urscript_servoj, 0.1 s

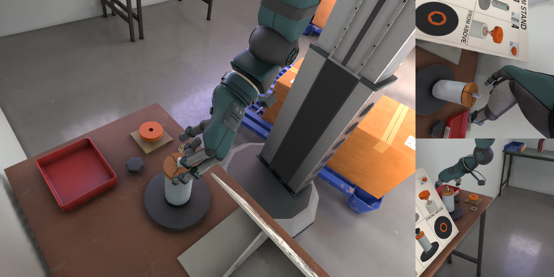R joints -13 64 112 -50 -55, 602 106 960, 54 -38 -75, 59 81 2, 53, tips 15 0 124, 15 93 125, 6 43 74. Torso joints 881. Camera 749 328 1329, -43 -49 -76, -83 55 12
servoj([-0.2271, 1.1251, 1.9535, -0.8759, -0.9534])
rq_move(114)
set_thumb([0.015, 0.000, 0.124])
set_index([0.015, 0.093, 0.125])
set_middle([0.006, 0.043, 0.074])
set_torso([0.881])

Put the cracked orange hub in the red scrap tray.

servoj([-0.2274, 1.1371, 1.9447, -0.8790, -0.9530])
rq_move(119)
set_thumb([0.015, 0.003, 0.124])
set_index([0.015, 0.090, 0.125])
set_middle([0.006, 0.044, 0.073])
